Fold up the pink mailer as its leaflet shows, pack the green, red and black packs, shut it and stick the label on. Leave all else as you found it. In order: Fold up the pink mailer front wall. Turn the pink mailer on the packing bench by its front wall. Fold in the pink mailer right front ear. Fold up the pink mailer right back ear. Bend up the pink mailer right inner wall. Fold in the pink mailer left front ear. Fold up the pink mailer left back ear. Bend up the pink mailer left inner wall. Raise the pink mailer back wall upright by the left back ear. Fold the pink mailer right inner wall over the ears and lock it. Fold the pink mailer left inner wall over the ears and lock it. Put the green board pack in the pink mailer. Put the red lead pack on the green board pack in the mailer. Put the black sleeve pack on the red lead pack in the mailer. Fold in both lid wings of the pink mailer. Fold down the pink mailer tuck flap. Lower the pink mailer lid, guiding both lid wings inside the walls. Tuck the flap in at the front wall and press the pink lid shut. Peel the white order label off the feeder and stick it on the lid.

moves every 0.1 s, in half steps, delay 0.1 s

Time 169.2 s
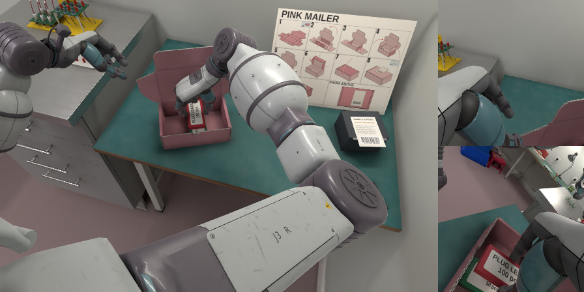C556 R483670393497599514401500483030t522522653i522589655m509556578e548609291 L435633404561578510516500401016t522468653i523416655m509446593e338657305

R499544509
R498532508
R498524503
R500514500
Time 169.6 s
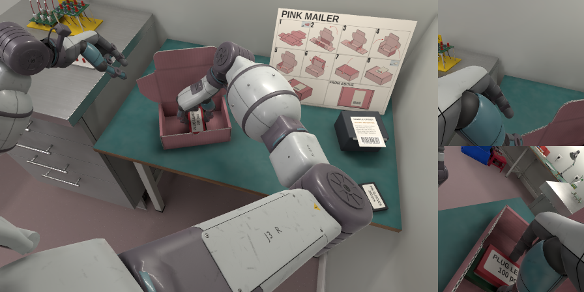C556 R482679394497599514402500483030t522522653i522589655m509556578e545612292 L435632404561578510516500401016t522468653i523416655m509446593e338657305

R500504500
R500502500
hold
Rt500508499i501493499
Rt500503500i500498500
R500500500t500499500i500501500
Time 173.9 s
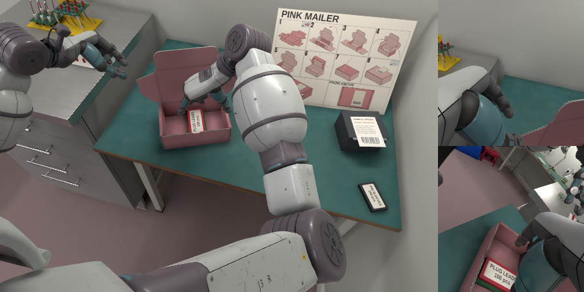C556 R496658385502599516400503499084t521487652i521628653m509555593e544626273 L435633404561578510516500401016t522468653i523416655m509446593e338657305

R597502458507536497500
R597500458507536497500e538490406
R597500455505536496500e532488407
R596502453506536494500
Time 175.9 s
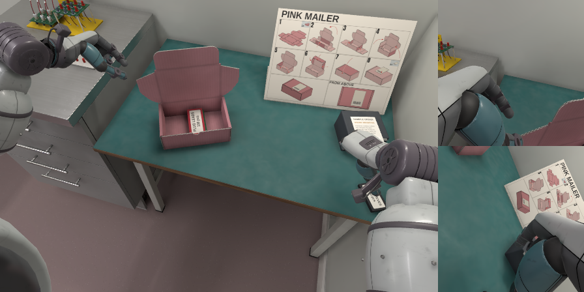C556 R597660338538592509475501597084t521487652i521628653m509555593e552619202 L435632404561578510516500401016t522468653i523416655m509446593e338656305

R556556473502512497500
R546564478
R536564482
R522542490
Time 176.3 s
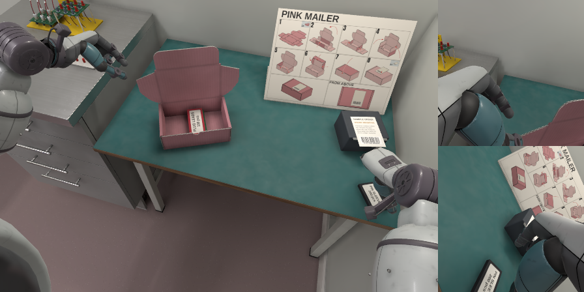C556 R609672332540592507482500598084t521487652i521628653m509555593e549622201 L435633404561578510516500401016t522468653i523416655m509446593e338656305

hold
hold
hold
hold
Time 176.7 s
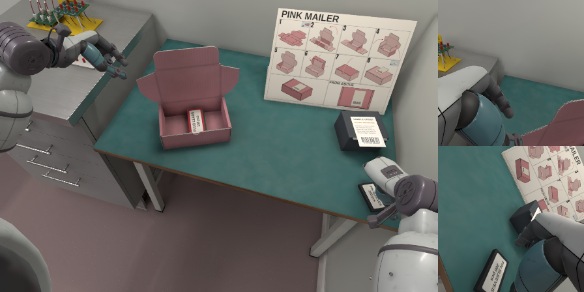C556 R611675331540591507482500598084t521487652i521628653m509555593e549622201 L435632404561578510516500401016t522468653i523416655m509446593e338656305

hold
R497516501t500503501i500498501
R496528500t500506501i500495501
R497532498t500509501i500491501
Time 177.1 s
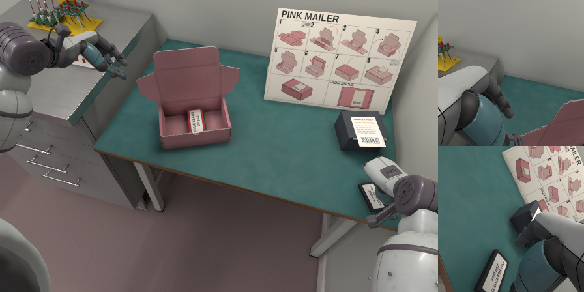C556 R610678331540591507482500598082t521488652i521627653m509555593e548623202 L435632404561578510516500401016t522468653i523416655m509446593e338656305

R498526499t500510500i500491500
R498526499t500510500i500491499
R500524500t500511500i500491500
R500514500t500511500i500490500
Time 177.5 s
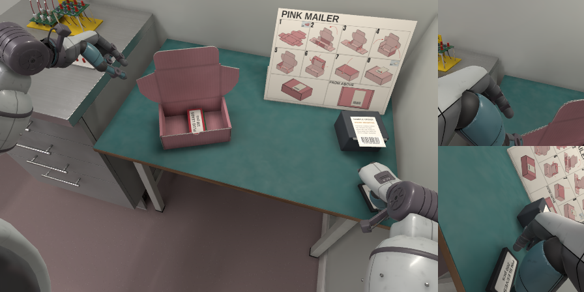C556 R610683331540591507482500598063t521501653i521614654m509555593e547625202 L435632404561578510516500401016t522468653i523416655m509446593e338656305

Rt500511500i500494500
Rt501500500i500501500
Rt501502500i500498500
Rt501505501i501492501m500500497
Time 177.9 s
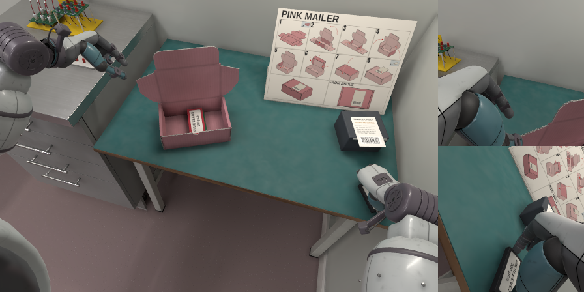C556 R610684331540591507482500598055t521507653i521610655m509555593e547625202 L435632404561578510516500401016t522468653i523416655m509446593e338656305

Rt501509500i501489500m500499496
hold
Rt501510500m500500496
Rt501511500i500491500m500500496
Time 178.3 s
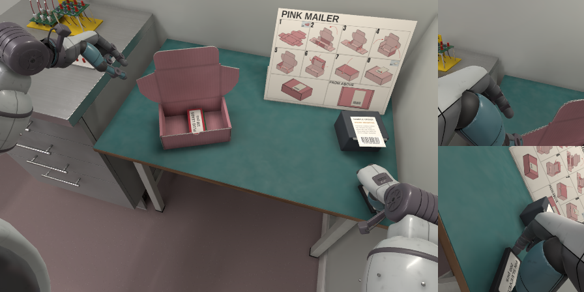C556 R610684331540591507482500598053t521507653i522607655m509554589e547625202 L435633404561578510516500401016t522468653i523416655m509446593e338656305

Rm500500496
R502500501m500500496
R502490501
R500478500m500500496
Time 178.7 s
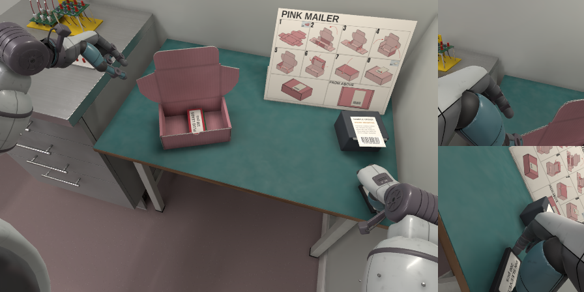C556 R610684331540591507482500598053t521507653i521607654m509554584e547625202 L435633404561578510516500401016t522468653i523416655m509446593e338656305

R500466500
R499462502i501491500m500501497e507492497
R499472502e503498499
hold
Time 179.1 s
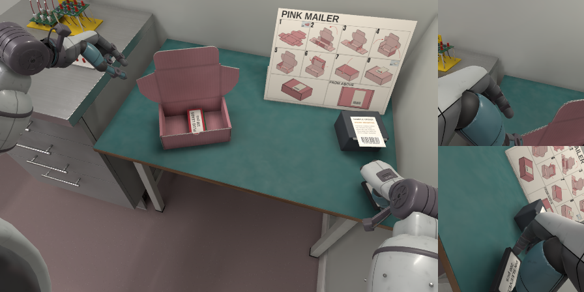C556 R610677331540591507482500598053t521507653i521607654m509555580e548623201 L435632404561578510516500401016t522468653i523416655m509446593e338657305

hold
hold
R497458501500490500500
R489418503500478500500
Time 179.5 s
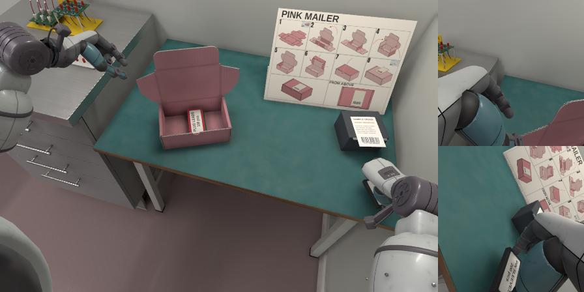C556 R610677331540591507481500598053t521507653i521607654m509555579e549622201 L435632404561578510516500401016t522468653i523416655m509446593e338657305

R468406514500468500500
R442428523499464502500
R422454537499464502500
R409478543500464500500
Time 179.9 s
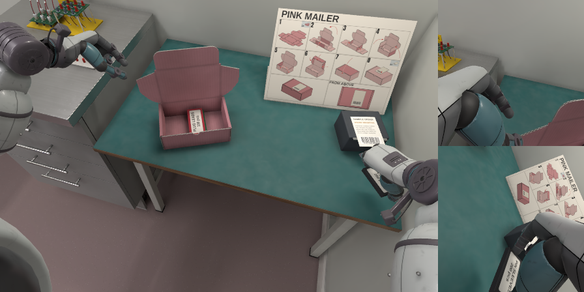C556 R601659335537591516460500592053t521507653i521607654m509555579e556613200 L435633404561578510516500401016t522468653i523416655m509446593e338657305

R402494546500466500500
R401498545500468500500
R401500545499468502500
R401500545499468502500e507508539
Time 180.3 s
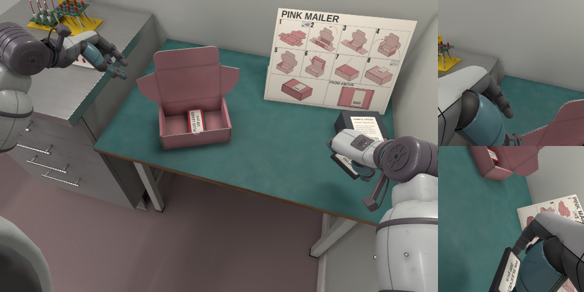C556 R581658345533591524439501580053t521507653i521607654m509555579e558612205 L435632404561578510516500401016t522468653i523416655m509446593e338657305

R401498548501468503500
R400500547502468501500
R402498546502468501500
R401500545499466502500
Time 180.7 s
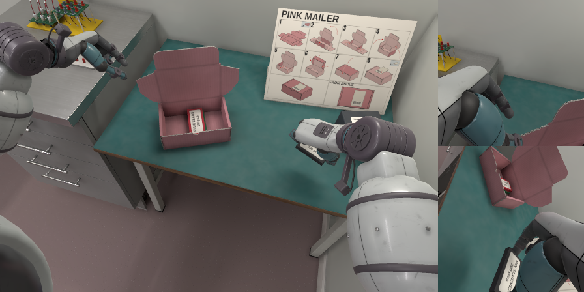C556 R560658355527591531423501564053t521507653i521607654m509555579e559614215 L435632404561578510516500401016t522468653i523416655m509446593e338657305

R401500548499466502500
R401500548499468502500
R402500546501468503500
R402498546502468501500
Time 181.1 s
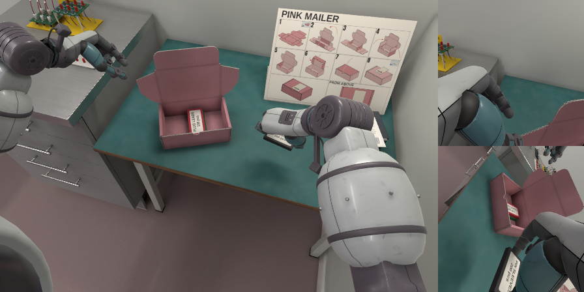C556 R539658365518591536410501544053t521507653i521607654m509555579e558618229 L435633404561579510516500401016t522468653i523416655m509446593e338657305

R403500545500470500500e475534576
R403502545499470502500
R406504544499470502500
R411504544500470500500
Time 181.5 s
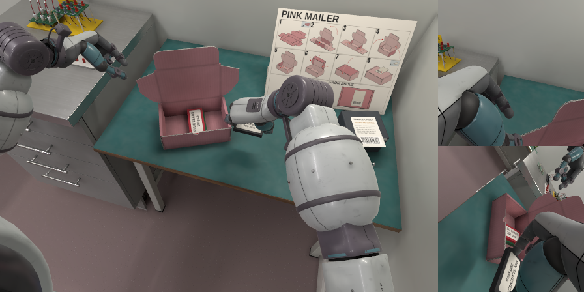C556 R518658374509591539403500523053t521507653i521607654m509555579e553624245 L435633404561579510516500401016t522468653i523416655m509446593e338657305

R416508543500472500500
R417510541499474502500
R418510540499474502500
R418510540500474500500
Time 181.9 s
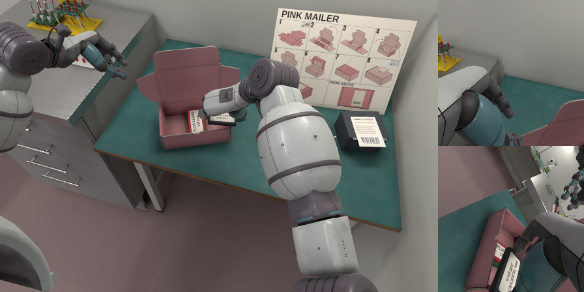C556 R500660383501592540400500502053t521507653i521607654m509555579e546629261 L435633404561579510516500401016t522468653i523416655m509446593e338657305

R420512541500474500500
R424512538502476501500
R452508525500484500500
R483502509500494500500
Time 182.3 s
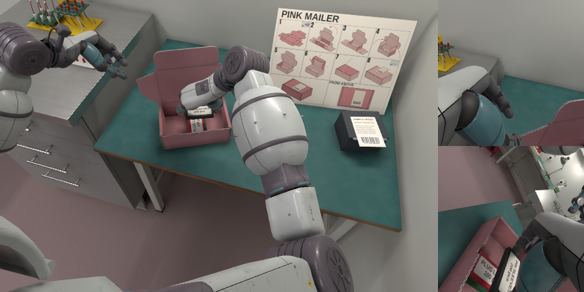C556 R483662391494591540401500484053t521507653i521607654m509555579e539631274 L435633404561579510516500401016t522468653i523416655m509446593e338657305

hold
hold
hold
hold
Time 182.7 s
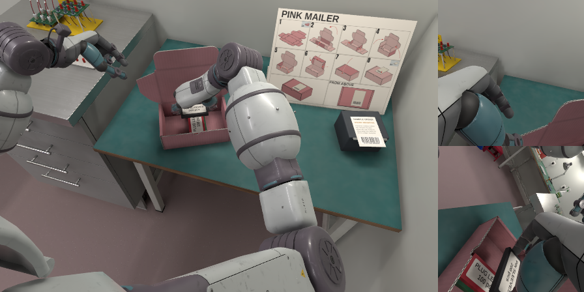C556 R483662391493591540401500483053t521507653i521607654m509555579e539631274 L435632404561578510516500401016t522468653i523416655m509446593e338657305

R502512504
R504526505500498500500
R503542502
R502550501
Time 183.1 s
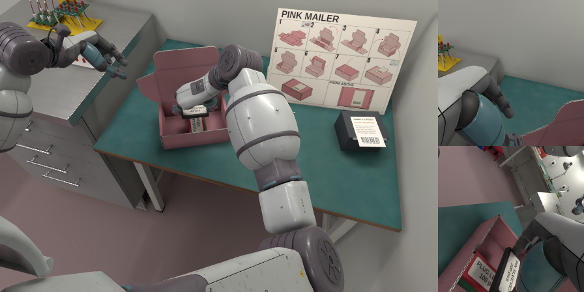C556 R483666392493591540402500482053t521507653i521607654m509555579e538632274 L435633404561578510516500401016t522468653i523416655m509446593e338657305

R500546504
R497532510
R498522508
R500520504
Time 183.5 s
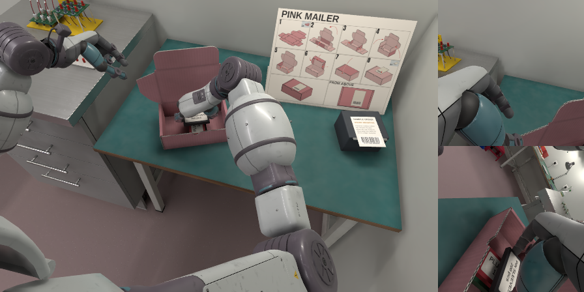C556 R483674393493591540402500482053t521507653i521607654m509555579e536634274 L435632404561578510516500401016t522468653i523416655m509446593e338657305

R502512501t499510500m500501499
hold
hold
hold
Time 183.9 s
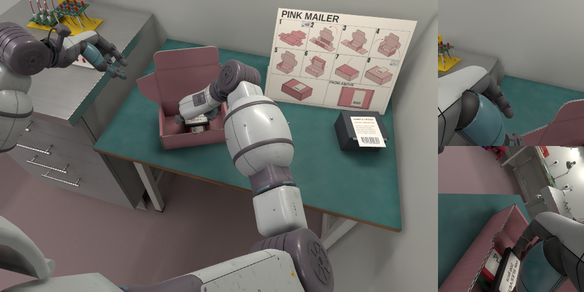C556 R483676394493591540402500482054t520508653i521607654m509556578e535634274 L435632404561578510516500401016t522468653i523416655m509446593e338657305

Rt501507500i501493500
R500498500t500502500i500498500
R500496500t500499500i500501500
hold
R500498500t500499500i500501500
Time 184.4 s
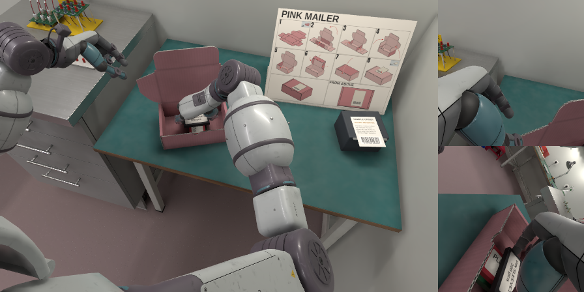C556 R483676394493591540402500482056t520506653i521609654m509556578e535634274 L435633404561578510516500401016t522468653i523416655m509446593e338657305

Rt500499500
Rt500497500i500503500
Rt500493500i500507500m500499504
Rt501491500i500509500m500498509
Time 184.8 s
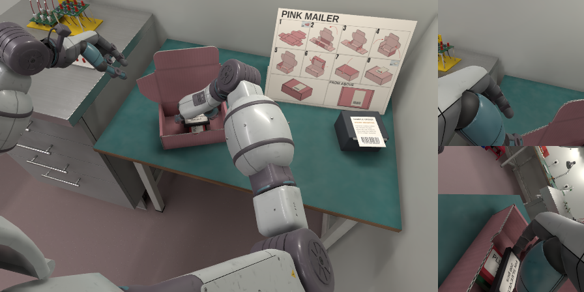C556 R483676394493591540402500482059t520504653i521611654m509556578e535634274 L435633404561578510516500401016t522468653i523416655m509446593e338657305

Rt501490500i500510500m500498509
Rt501491500i500510500m500499509
Rt501494500m500500506
hold
